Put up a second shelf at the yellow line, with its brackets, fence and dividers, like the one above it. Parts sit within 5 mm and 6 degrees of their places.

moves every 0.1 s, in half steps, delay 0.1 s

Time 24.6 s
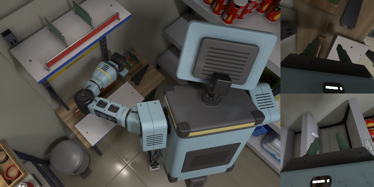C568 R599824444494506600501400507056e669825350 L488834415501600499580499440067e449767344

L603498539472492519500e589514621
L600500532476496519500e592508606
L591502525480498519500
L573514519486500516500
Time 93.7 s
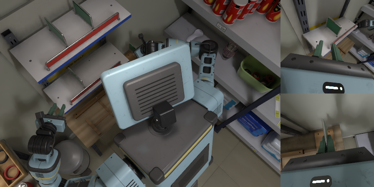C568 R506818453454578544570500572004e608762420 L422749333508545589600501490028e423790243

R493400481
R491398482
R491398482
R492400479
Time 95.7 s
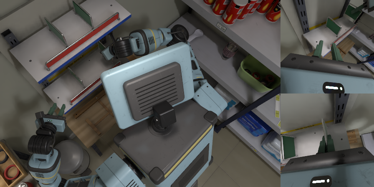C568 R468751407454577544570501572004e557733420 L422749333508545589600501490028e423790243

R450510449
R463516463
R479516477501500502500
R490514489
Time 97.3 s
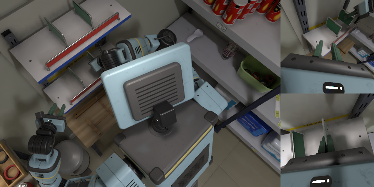C568 R455757395454577544569501572004e542735413 L422749333508545589600501490028e423789242

R500508500
R502508499
R500506500
R500508500
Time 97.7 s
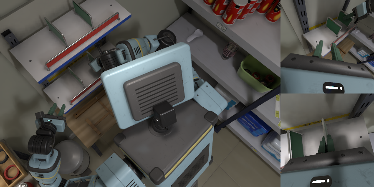C568 R455759395454578543569500572004e542736413 L422749333508545589600501490028e423789242

R500510500
R500512500
R500500500
hold
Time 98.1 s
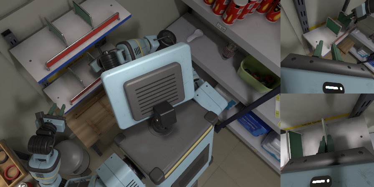C568 R454759396454577543569500572004e542737413 L422749333508545589600501490028e423789242

hold
hold
hold
hold
hold
R500502500
R500504500
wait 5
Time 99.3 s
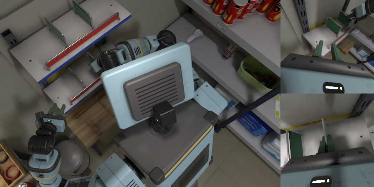C568 R454759396454578543569500572004e542737413 L422749333508545589600501490028e423789242

R501502502
R502502499
hold
R501504497
R498504496
R496504497
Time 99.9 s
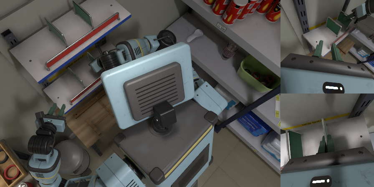C568 R455759395454577544569500572004e542737413 L422749333508545589600501490028e423789242

R496502500
R496502502
R497502504
hold
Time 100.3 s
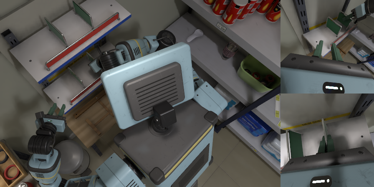C568 R454760395454578543569500572004e542737413 L422749333508545589600501490028e423789242

R501502502
R500504500
R500504500
R500504500
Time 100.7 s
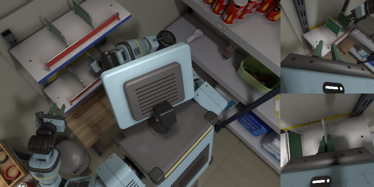C568 R454760395454578543569500572004e542737413 L422749333508545589600501490028e423789242

hold
R500504500
hold
R500504500
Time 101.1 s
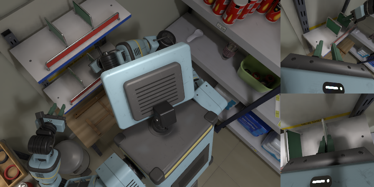C568 R454761395454578543569500572004e542738413 L422749333508545589600501490028e423789242

hold
R500504500
R500504500
R500504500
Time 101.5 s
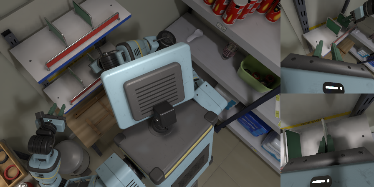C568 R454762395454578543569500572004e542738413 L422749333508545589600501490028e423789242

R500504500
hold
R498506501
R498506501500500500500
hold
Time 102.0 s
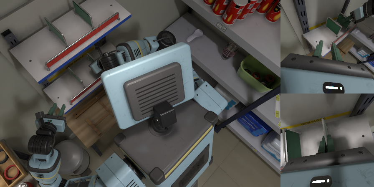C568 R454762395454577544569500572004e542738414 L422749333508545589600501490028e423789242

R498504501500500500500
hold
R498504501500500500500
R500500500
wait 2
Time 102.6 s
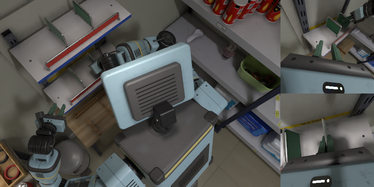C568 R454762395453577544569500572004e542739414 L422749333508545589600501490028e423789242

hold
hold
R498500501500500500540
hold
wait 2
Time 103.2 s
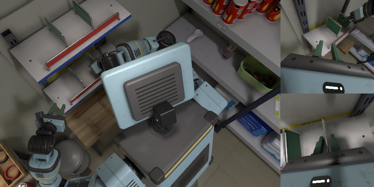C568 R454762395453577544569500572031e542739414 L422749333508545589600501490028e423789242

hold
hold
hold
hold
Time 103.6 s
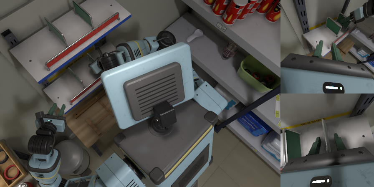C568 R454762395453577544569500572044e542739414 L422749333508545589600501490028e423789242

hold
hold
R502500499
R504494498
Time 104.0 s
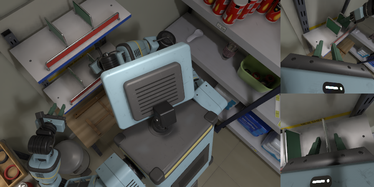C568 R454762395453577544569500572044e542739414 L422749333508545589600501490028e423789242

R504486495
R510468488
R516454483
R524448481501500502500
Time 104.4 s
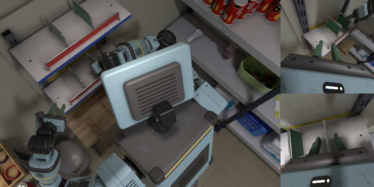C568 R456757393453576544569500572044e542737413 L422749333508545589600501490028e423789242

R532448484504500503500e512466501
R547458487507500505500e534454510
R561468491510500511500e549462518
R574478496514500515500e565462521
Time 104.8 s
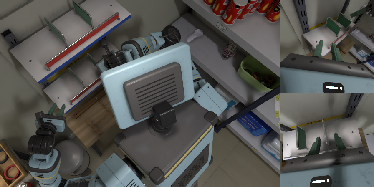C568 R465747390450573547569500572044e546729414 L422749333508545589600501490028e423789242

R578486499515500517500e571464520
R573488499514500515500
R562492498513500512500
R538494499508500507500e530490505
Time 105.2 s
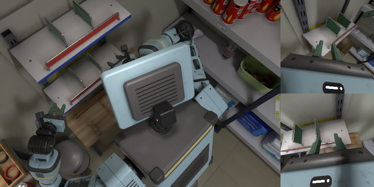C568 R481744389442560555569500573044e560722418 L422749333508545589600501490028e423790243

R516496501504502503500e518482500
R505498502
R502502499500500500500
hold
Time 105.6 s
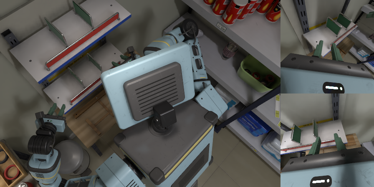C568 R485743389441557557569499572044e565720419 L422749333508545589600501490028e423789242

hold
hold
hold
hold
